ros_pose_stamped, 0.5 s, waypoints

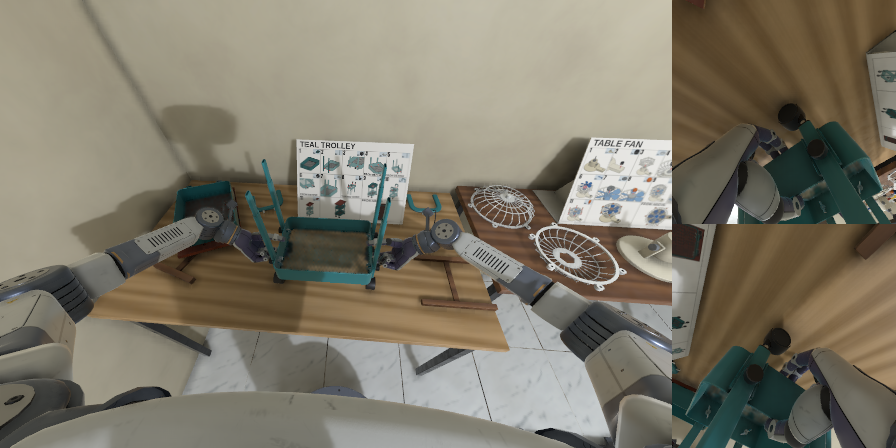R 528 -66 102, -1 100 -3, -2 -3 -100, 52, tips 15 15 124, 24 82 126, 6 83 125, -10 43 56, -22 42 51. L 524 207 98, 0 -100 0, 2 0 100, 53, tips 15 -14 124, 23 -81 125, 6 -82 125, -10 -43 56, -22 -41 51. Base. Head 5 49. Camera 129 7 680, 65 5 -76, 8 -100 0
right_pose: {position: {x: 0.5283, y: -0.0663, z: 0.1022}, orientation: {x: -0.716, y: 0.006, z: 0.011, w: 0.698}}
right_gripper: {position: 0.0524}
right_thumb: {thumb_x: 0.0149, thumb_y: 0.0151, thumb_z: 0.1244}
right_index: {index_x: 0.0236, index_y: 0.0823, index_z: 0.1256}
right_middle: {middle_x: 0.0058, middle_y: 0.0827, middle_z: 0.1254}
right_ring: {ring_x: -0.0099, ring_y: 0.0430, ring_z: 0.0560}
right_little: {little_x: -0.0218, little_y: 0.0415, little_z: 0.0508}
left_pose: {position: {x: 0.5241, y: 0.2072, z: 0.0983}, orientation: {x: 0.706, y: 0.009, z: -0.005, w: 0.708}}
left_gripper: {position: 0.0528}
left_thumb: {thumb_x: 0.0154, thumb_y: -0.0136, thumb_z: 0.1242}
left_index: {index_x: 0.0233, index_y: -0.0812, index_z: 0.1252}
left_middle: {middle_x: 0.0055, middle_y: -0.0817, middle_z: 0.1254}
left_ring: {ring_x: -0.0100, ring_y: -0.0428, ring_z: 0.0558}
left_little: {little_x: -0.0219, little_y: -0.0415, little_z: 0.0508}
base: {forward: 0.0000, left: 0.0000, turn_left: 0.000}
head: {pan: 0.082, tilt: 0.859}

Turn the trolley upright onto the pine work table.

right_pose: {position: {x: 0.5274, y: -0.0675, z: 0.0994}, orientation: {x: -0.713, y: 0.006, z: 0.010, w: 0.701}}
right_gripper: {position: 0.0376}
right_thumb: {thumb_x: 0.0149, thumb_y: 0.0330, thumb_z: 0.1214}
right_index: {index_x: 0.0221, index_y: 0.0703, index_z: 0.1245}
right_middle: {middle_x: 0.0056, middle_y: 0.0686, middle_z: 0.1224}
right_ring: {ring_x: -0.0100, ring_y: 0.0432, ring_z: 0.0559}
right_little: {little_x: -0.0211, little_y: 0.0407, little_z: 0.0515}
left_pose: {position: {x: 0.5232, y: 0.2073, z: 0.0957}, orientation: {x: 0.703, y: 0.009, z: -0.006, w: 0.711}}
left_gripper: {position: 0.0380}
left_thumb: {thumb_x: 0.0154, thumb_y: -0.0312, thumb_z: 0.1222}
left_index: {index_x: 0.0223, index_y: -0.0684, index_z: 0.1235}
left_middle: {middle_x: 0.0065, middle_y: -0.0684, middle_z: 0.1234}
left_ring: {ring_x: -0.0102, ring_y: -0.0431, ring_z: 0.0556}
left_little: {little_x: -0.0215, little_y: -0.0415, little_z: 0.0508}
base: {forward: 0.0000, left: -0.0001, turn_left: 0.000}
head: {pan: 0.083, tilt: 0.859}
